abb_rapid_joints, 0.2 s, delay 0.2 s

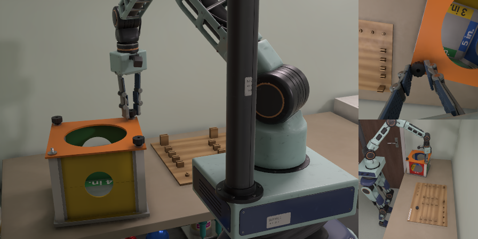R joints -38 42 -29 83 22 61 163, 567 191 240, 1 0 -100, -37 93 0, 30. Torso joints 438. Base. Camera -800 486 696, 90 -29 -33, -32 -95 -2
MoveAbsJ [-38.4,41.8,-29.0,82.8,21.9,60.5,162.9], vmax, fine, tool0;
g_MoveTo 29.7;
Set_torso [438.4];
Set_base [0.0,0.0,0.0];

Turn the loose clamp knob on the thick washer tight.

MoveAbsJ [-32.3,40.2,-19.0,82.8,14.4,59.3,123.8], vmax, fine, tool0;
g_MoveTo 40.8;
